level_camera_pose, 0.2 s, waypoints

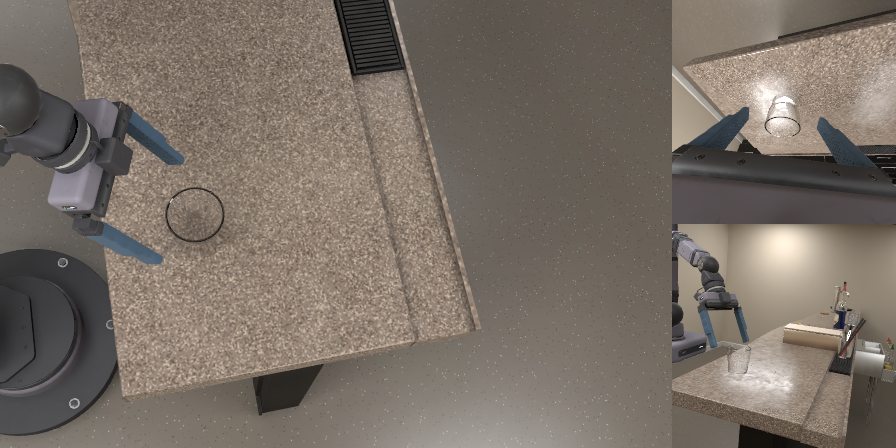R -113 979 362, 49 87 -7, 13 0 99, 128. Camera 2146, 11 94 33, 99 -12 0
R472745341549587493513500599128

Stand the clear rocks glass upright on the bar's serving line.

R468736341538593495513500599128
